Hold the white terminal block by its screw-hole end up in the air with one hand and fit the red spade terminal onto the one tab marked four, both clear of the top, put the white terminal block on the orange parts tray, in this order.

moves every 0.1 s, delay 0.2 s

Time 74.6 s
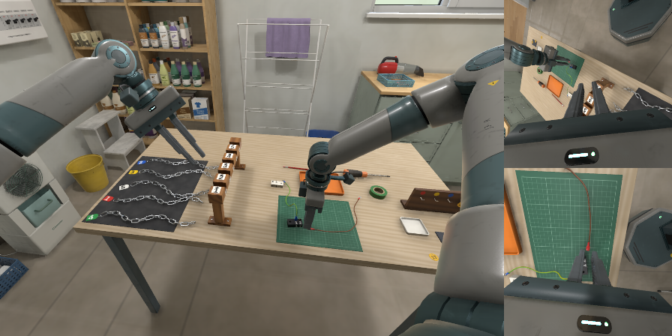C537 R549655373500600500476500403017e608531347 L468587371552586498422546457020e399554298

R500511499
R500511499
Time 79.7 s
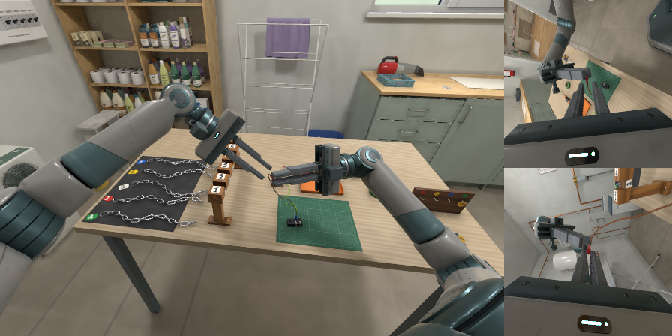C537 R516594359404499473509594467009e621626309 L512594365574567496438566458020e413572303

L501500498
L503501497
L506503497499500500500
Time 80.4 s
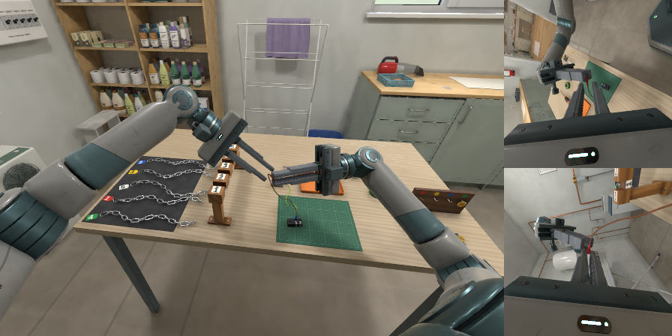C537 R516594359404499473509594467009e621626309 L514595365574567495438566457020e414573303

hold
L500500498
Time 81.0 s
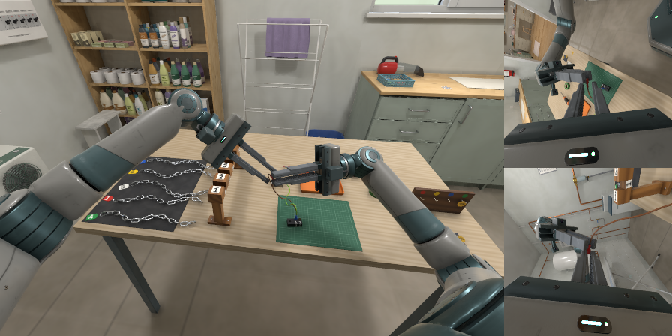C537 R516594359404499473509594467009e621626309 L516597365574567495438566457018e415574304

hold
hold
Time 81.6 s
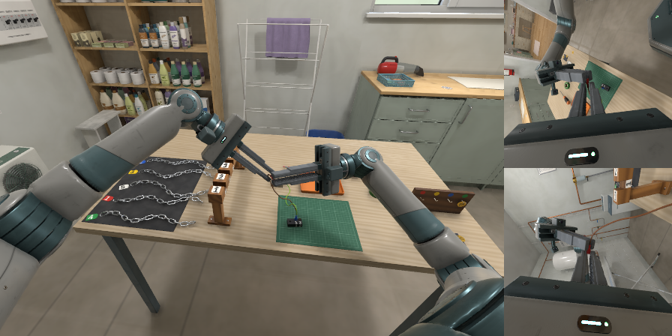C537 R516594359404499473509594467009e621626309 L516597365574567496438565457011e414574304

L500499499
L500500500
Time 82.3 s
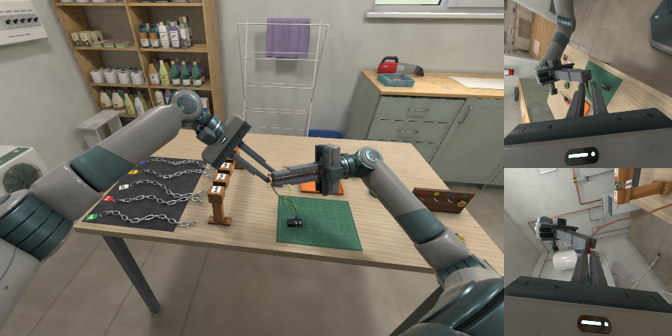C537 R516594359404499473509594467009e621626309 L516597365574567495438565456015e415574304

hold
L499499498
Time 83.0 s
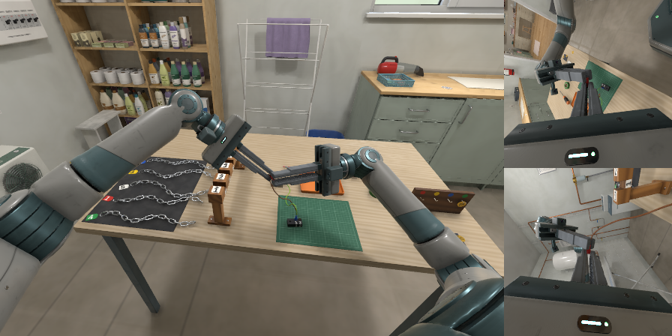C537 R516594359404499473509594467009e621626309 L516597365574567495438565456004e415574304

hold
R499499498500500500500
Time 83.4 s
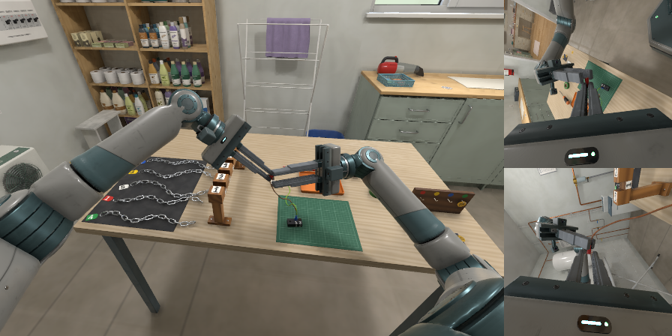C537 R516594359404499473509594467020e621626309 L516597365574567495438565456004e415574304

R512496492 L492492500501501500500
R521494488 L487487500
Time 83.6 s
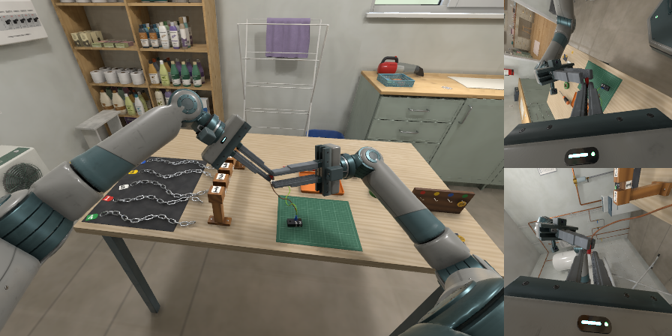C537 R516594359404499473508594467020e621626309 L516597365574567495438565456004e415574304

R527495493498503497500 L483483500
R528499504494508492500e528479485 L481482501
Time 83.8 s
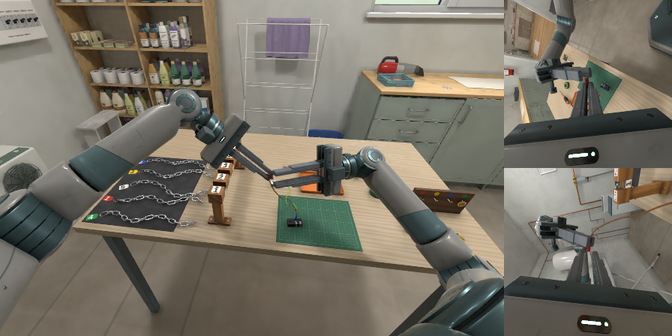C537 R518593358404499473509594467020e622625308 L515596365574567495438565457004e414574303

R523505519490513486520e532468492 L484485500501501500500
R513512534486516482500e530459503 L489491500
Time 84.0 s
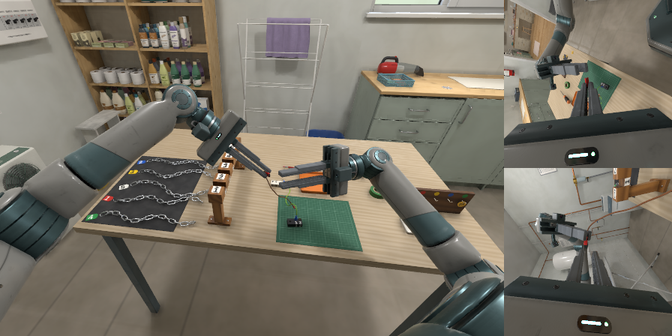C537 R522593357403500474509594466020e625625305 L512594366574567495438566457004e413572303

R505516543484518480500e526453512
R500519548483519480500e522447519
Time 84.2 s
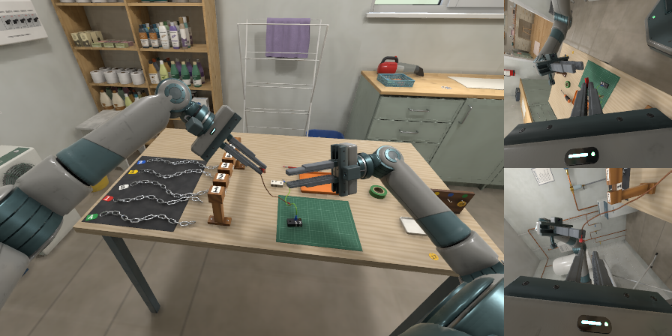C537 R526593359402505480512591461034e630620303 L509591366574567495438566458004e412571303

R499521550483520479500
R499522550483521479500
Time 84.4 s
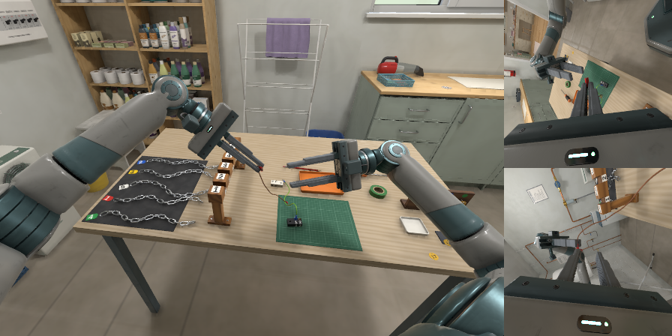C537 R527595365402514488518586452040e634613304 L508591366574567495437566458004e411570303

R500523550483521478500
R501524549484520479500e499452532
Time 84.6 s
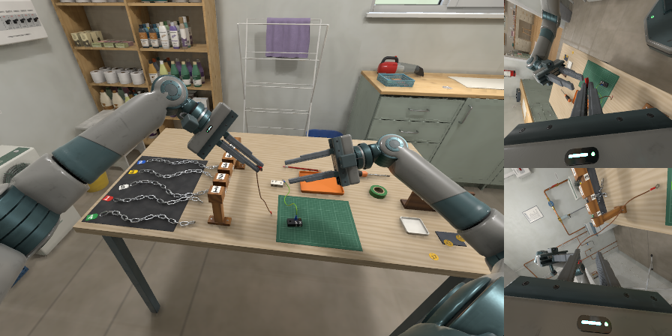C537 R527599373403524496522578442040e638605307 L508591366574567495437566458004e411570303

R503525548484520479500e487474534
R504526548484520480500e475499535
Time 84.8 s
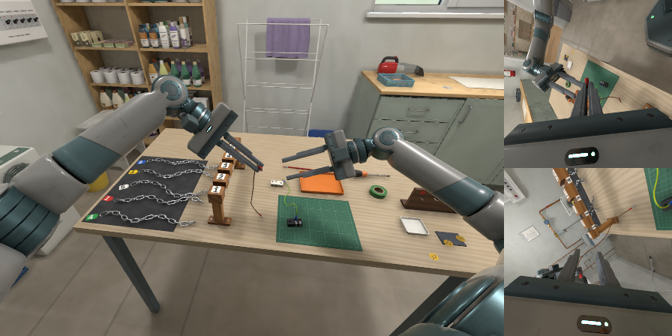C537 R526603381407535504524570432040e640595312 L508591366574567495437566458004e411570303

R503527549484520479500e465513538
R502529550484521479500e458516542
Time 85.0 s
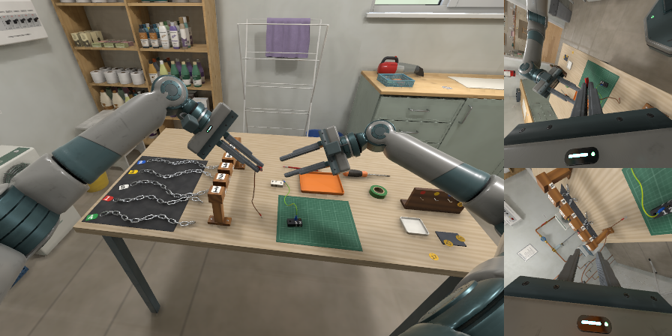C537 R527607389412546509524560424040e639589317 L508591366574567495437566458004e411570303

R502531551483521478500
R502533551483521478500
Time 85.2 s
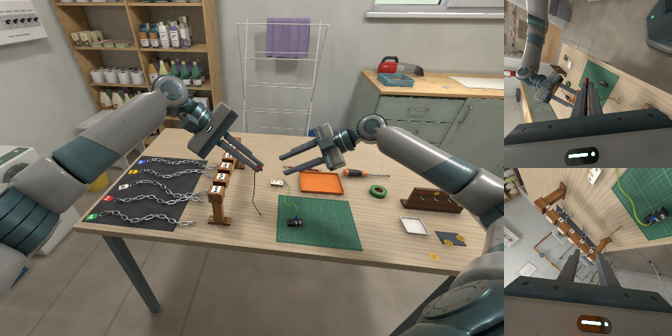C537 R527611397419557513522550416040e634590323 L508591366574567495437566458004e411570303

R502534550483521478500
R502536548483521477500 L500498498
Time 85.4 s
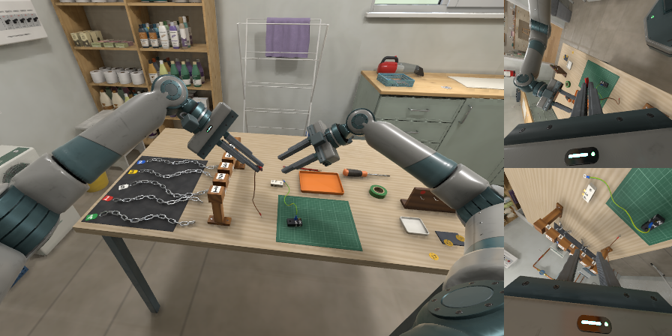C537 R528616405427567516517540410040e627593329 L508591366574567495437566458004e411570303

R502538544483520477500
R502542537484519478500
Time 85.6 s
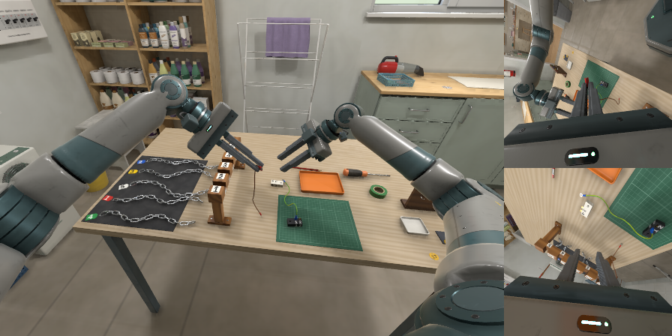C537 R528622414437576516511529405040e619594336 L508590366574567495437566458004e411570303

R503545528485518480500
R503545517487516482500
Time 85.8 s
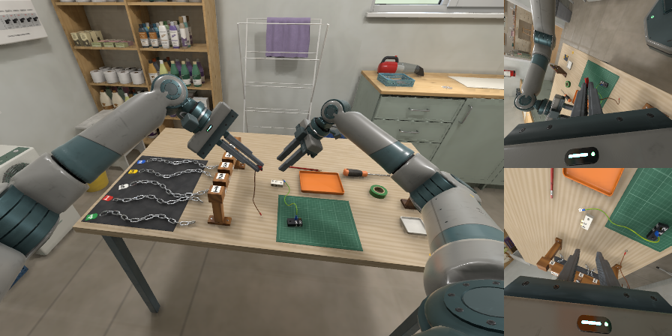C537 R529628421449585514503518402040e610594343 L508590366574567495437566458004e411570303

R503542508490513485500
R502533502493509489500
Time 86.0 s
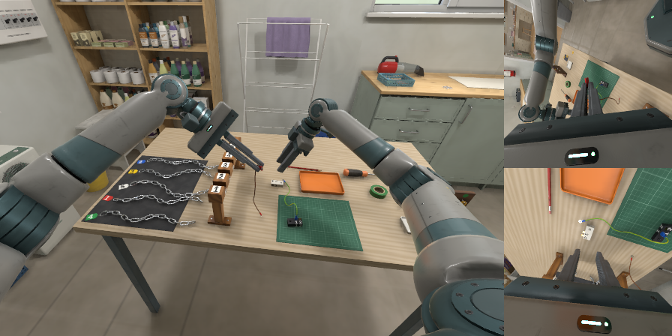C537 R530636427459591511495510401040e601594348 L509590366574567495437566458004e411570303

R501522499496506493500
R500512498498503496500
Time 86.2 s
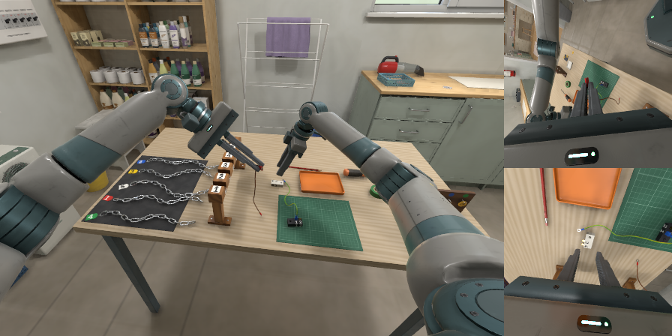C537 R530643429468595507487504401040e594594351 L509590366574567495437566458004e412570303

L499499498
hold
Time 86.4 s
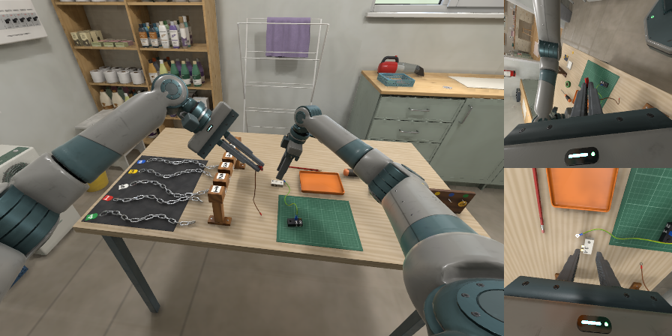C537 R531647429473596506483501401040e591595352 L509590366574567495437566458004e412570303

hold
hold
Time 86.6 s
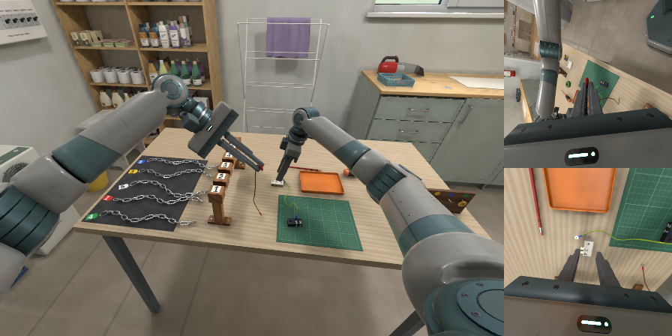C537 R531649429474597505482500402040e591596352 L509590366574567495437566458004e412570303

R500501499
R500505499
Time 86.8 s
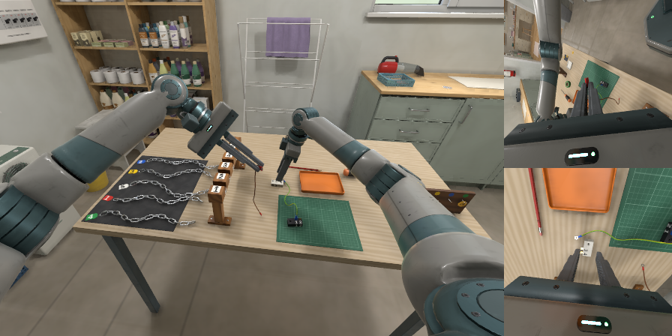C537 R531649429475597505482501402040e590596352 L508590366574567495437566458004e411570303

R501511500
R501515500499499500500
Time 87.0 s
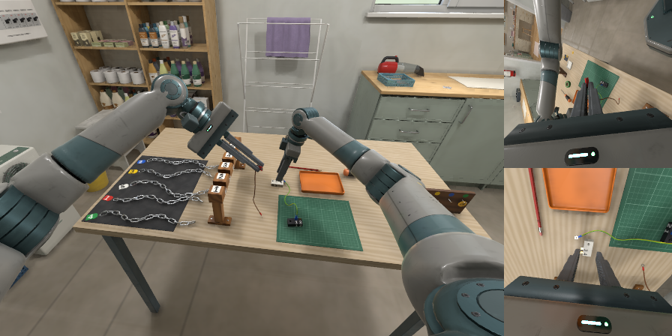C537 R531649429475597505482501402040e590596352 L508590366574567495437566458004e411570303

R501518499
R500518499
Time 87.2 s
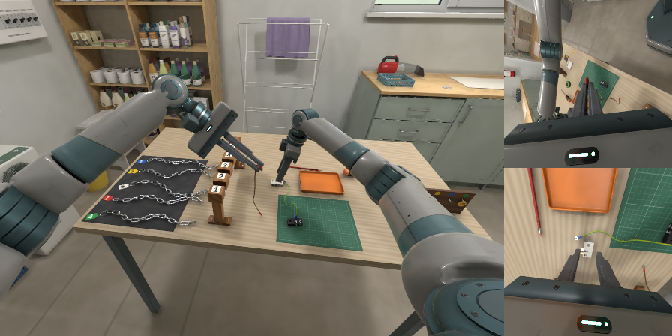C537 R531651429475597505482501402040e590596352 L508590366574567495437566458004e411570303

R500515498
R500510499
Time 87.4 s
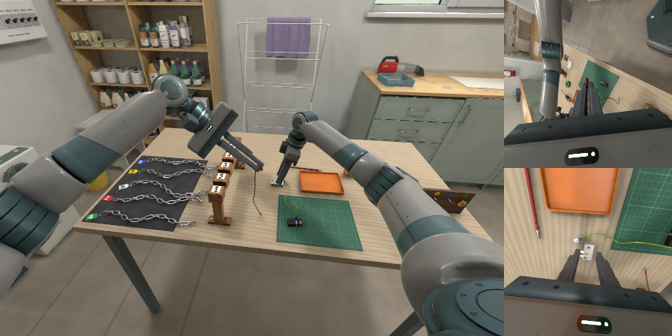C537 R531654429475597504483500401040e589597352 L508590366574567495437566458004e411570303

hold
R499502498
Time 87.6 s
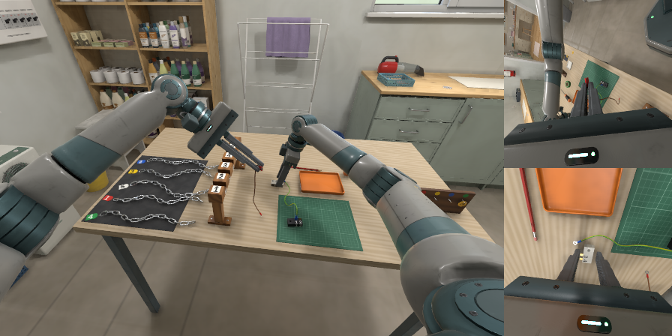C537 R531657429475597504483499401040e589598352 L508590366574567495437566458004e411570303

R499500498
R499499498501500500460
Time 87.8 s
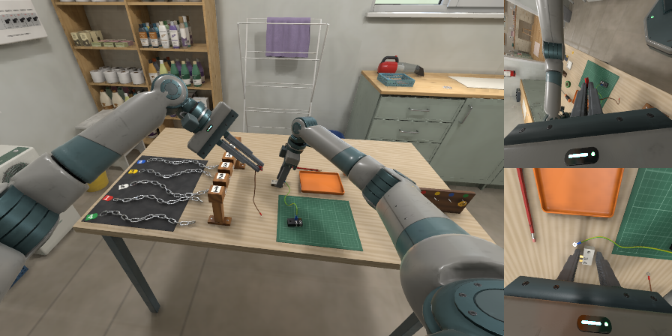C537 R531658430475597504483500401040e589599352 L508590366574567495437566458004e411570303

hold
hold
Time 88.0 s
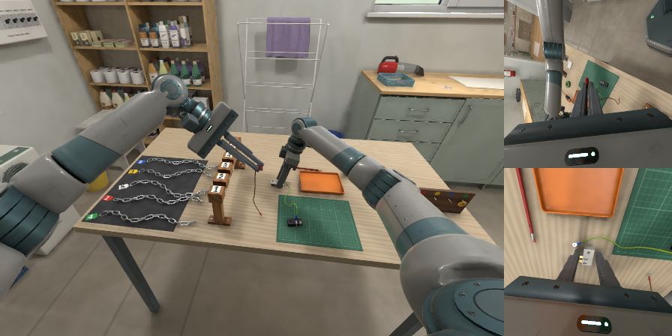C537 R531658429475597504483500401040e589599352 L508590366574567495437566458004e411570303

hold
hold
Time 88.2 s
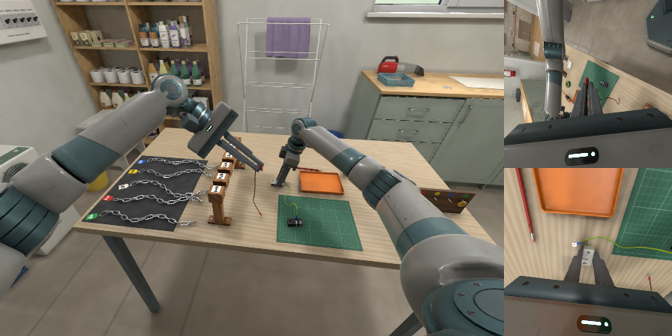C537 R531658429475597504483500401024e589599351 L508590366574567495437566458004e411570303

hold
R500492499500501500500
R500484498
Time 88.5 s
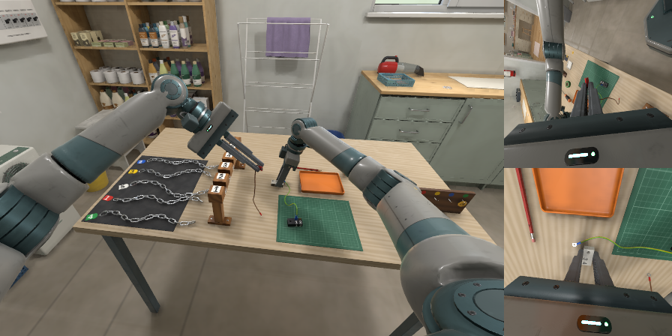C537 R531658429475597505483500401024e589599351 L508590366574567495437566458004e411570303

R500469498 L500499499
R499457494500499502500 L500499500502499499500
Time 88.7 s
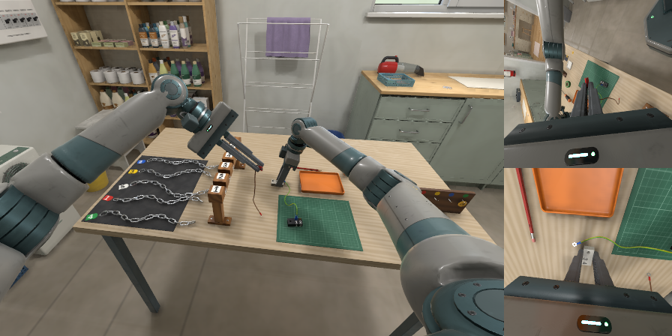C537 R531658429475597505483500402024e589599351 L508590366574567495437566458004e411570303

R496448484501497506500 L501501504505499496500
R494446472502494512500 L501503508510500493500
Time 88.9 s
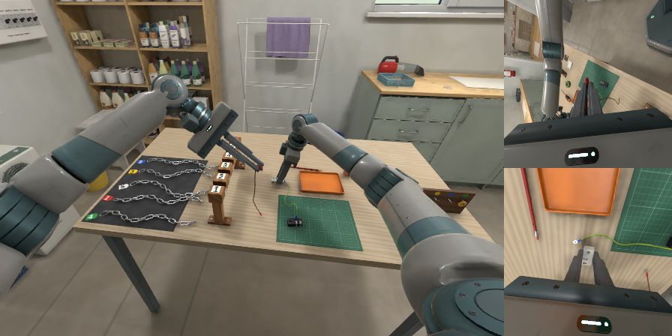C537 R531653429475597505482500402024e590598352 L508590366574567495437566458004e411570303

R490451456504490518500 L503505514515500489500e492525493
R488456444505487524500 L503506519519500486500e492533491
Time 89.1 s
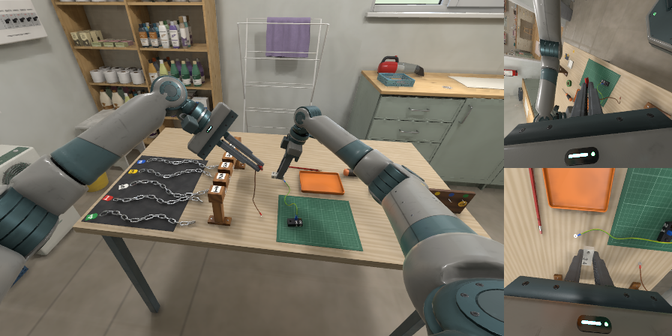C537 R530645427471596505484501401024e592596352 L509591367575566497439568460004e411571302

R486460436505485527500 L503507522521500484500e494540489
R486462432505484529500e559503458 L503507522522500483500e499546488
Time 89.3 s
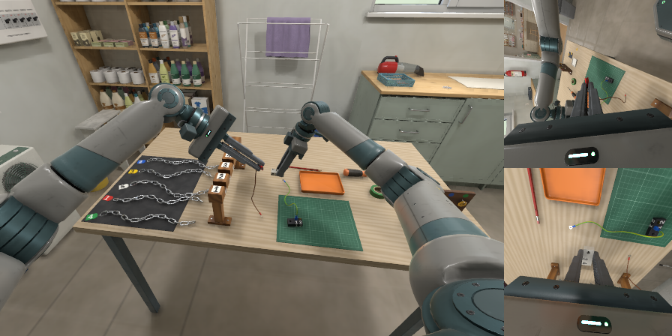C537 R529637421462592506489502401024e599595349 L509592370579561502443575466004e410574301

R485462430506484529500 L503508522523499483500
R486462429506484529500 L502507523523499483500
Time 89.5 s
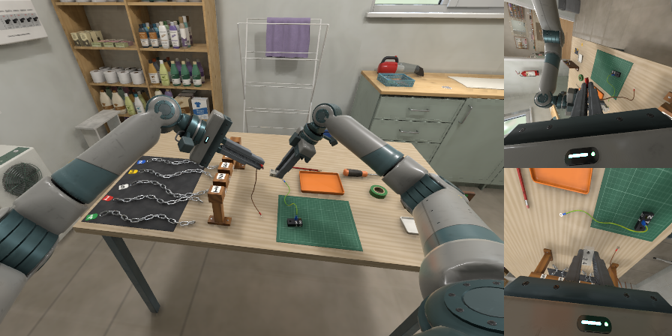C537 R527632411449586506496504400024e608597343 L510593373584553509450583475004e408580300

R486461429506484529500 L502507522523499483500
R487461429506484529500 L501507521523499483500
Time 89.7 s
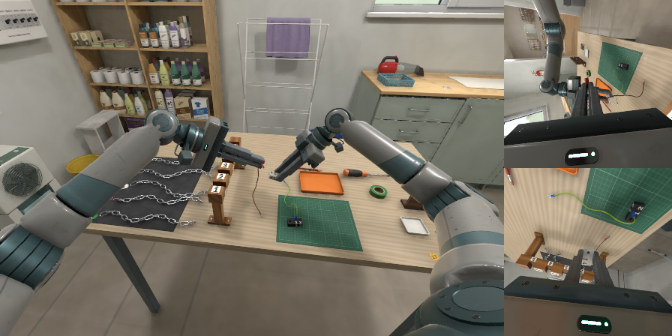C537 R524626400436576504504508400024e618597336 L510594377589544515458590486004e408588298

R487461431506485529500 L502508518523499484500
R489463435506486527500 L503508512522499485500
